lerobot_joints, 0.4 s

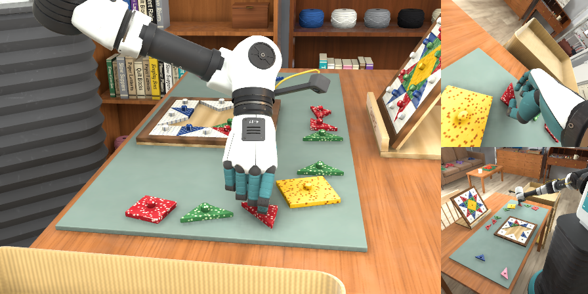R joints -11 59 62 30 -76 113, 185 -757 25, 0 0 -100, -58 -82 0, 11, tips 18 29 106, 17 65 108, 6 43 74, -10 40 66, -22 39 60. Torso joints 361. Base. Camera -206 -1314 414, 46 80 -39, 86 -51 -3
{"j1.pos": -10.6, "j2.pos": 58.9, "j3.pos": 62.3, "j4.pos": 29.6, "j5.pos": -75.6, "j6.pos": 112.5, "grip.pos": 11, "thumb_x.pos": 17.7, "thumb_y.pos": 28.6, "thumb_z.pos": 106.2, "index_x.pos": 17.5, "index_y.pos": 65.0, "index_z.pos": 107.8, "middle_x.pos": 6.5, "middle_y.pos": 43.3, "middle_z.pos": 74.3, "ring_x.pos": -10.2, "ring_y.pos": 39.9, "ring_z.pos": 66.0, "little_x.pos": -21.6, "little_y.pos": 38.8, "little_z.pos": 59.6, "t1.pos": 360.7, "forward.pos": 0.0, "left.pos": 0.0, "turn_left.pos": 0.0}

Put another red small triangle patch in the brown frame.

{"j1.pos": -7.5, "j2.pos": 56.4, "j3.pos": 59.0, "j4.pos": 26.3, "j5.pos": -74.5, "j6.pos": 110.9, "grip.pos": 11, "thumb_x.pos": 17.6, "thumb_y.pos": 28.1, "thumb_z.pos": 106.4, "index_x.pos": 17.4, "index_y.pos": 64.7, "index_z.pos": 107.7, "middle_x.pos": 6.5, "middle_y.pos": 43.4, "middle_z.pos": 74.5, "ring_x.pos": -10.2, "ring_y.pos": 39.8, "ring_z.pos": 66.0, "little_x.pos": -21.1, "little_y.pos": 38.7, "little_z.pos": 59.1, "t1.pos": 360.7, "forward.pos": 0.1, "left.pos": -0.2, "turn_left.pos": 0.0}
